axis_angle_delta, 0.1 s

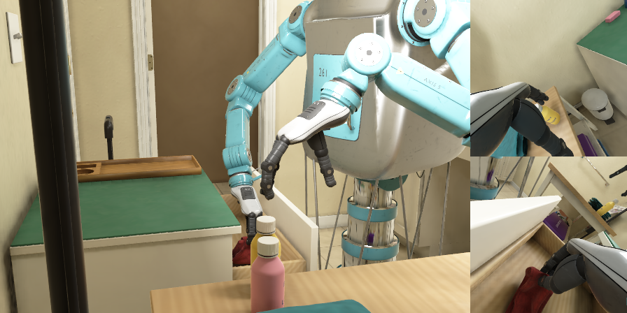R 288 -119 684, 1 0 -100, 17 98 0, 4, tips 15 35 125, 21 53 126, 4 55 125. L 407 311 963, 0 0 -100, -100 0 0, 96, tips 15 12 123, 21 -106 124, 4 -106 125. Base. Camera 797 955 1185, -38 -89 -23, -92 40 -1

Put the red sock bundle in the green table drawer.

right position: 0.1 -0.1 0.0; rotation: 0.16 -0.95 0.26 0.1; gripper: 0.0; thumb: 0.0 0.3 -0.1; index: 0.0 -0.3 -0.1; middle: 0.0 -0.1 0.0
left position: 0.0 0.0 0.0
